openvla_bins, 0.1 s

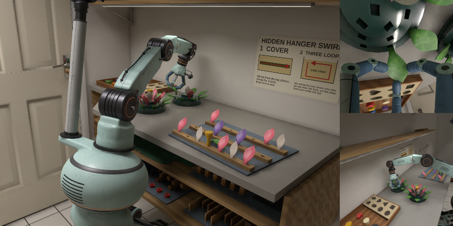R 12 -149 1778, -37 87 32, -88 -22 -42, 39, tips 0 -26 132, 25 15 132, -23 14 132. Base. Camera 499, 2 -95 -32

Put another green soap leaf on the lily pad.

128 130 130 131 130 129 42 128 128 128 128 128 128 128 128 128 128 128 128
